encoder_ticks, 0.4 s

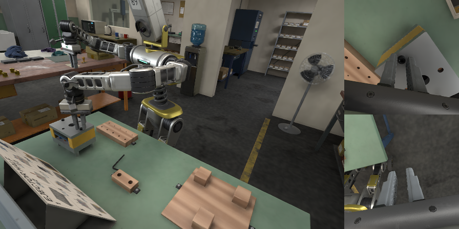R joints 89 72 -62 112 -80 114 29, 365 -340 292, 0 0 -100, 23 -97 0, 17. L joints 95 22 -102 83 96 -80 115, 491 81 136, 0 0 -100, 82 -58 0, 18. Torso joints 466. Base. Camera 667 821 590, -62 -63 -47, -74 66 9
3058,2869,1339,3323,1142,3351,2376,17,3132,2302,882,2994,3145,1134,3352,18,466,0,0,2048

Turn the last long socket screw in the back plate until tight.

3059,2868,1340,3322,1143,3352,2376,17,3145,2300,864,2994,3159,1147,3798,0,466,0,0,2048
